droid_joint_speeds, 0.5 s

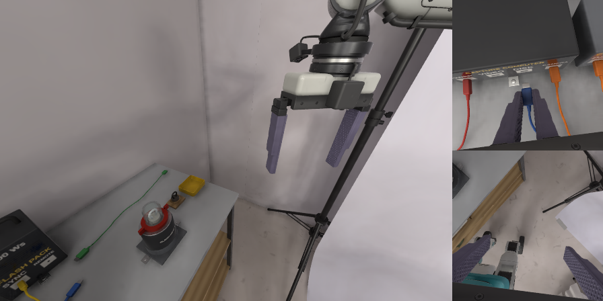R joints 144 43 -113 101 -50 98 -127, 388 -210 1210, 0 0 -100, 0 -100 0, 128. L joints 90 133 -112 113 -115 52 44, 168 665 865, 22 30 -93, 82 -58 1, 17. Torso joints 398. Base. Camera 160 -13 1391, 85 -13 -51, -16 -99 0

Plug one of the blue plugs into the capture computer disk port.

[0.00, -0.01, 0.00, -0.01, 0.00, 0.00, 0.00, 0.00, 0.04, -0.06, -0.09, -0.07, -0.05, -0.04, 0.03, 1.00, 0.000, 0.000, 0.000, 0.000]
